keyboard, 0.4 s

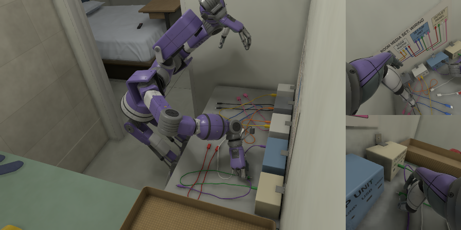R 189 993 763, 33 94 -11, -31 0 -95, 10, tips 18 29 106, 18 65 108, 6 43 74, -10 41 66. L 193 533 1106, 0 100 0, -92 0 38, 96, tips 15 12 123, 21 -106 124, 4 -106 125, -13 -107 122. Base. Camera 1015, -9 62 78, 99 15 0

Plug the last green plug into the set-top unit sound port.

R> a5 f24 s2
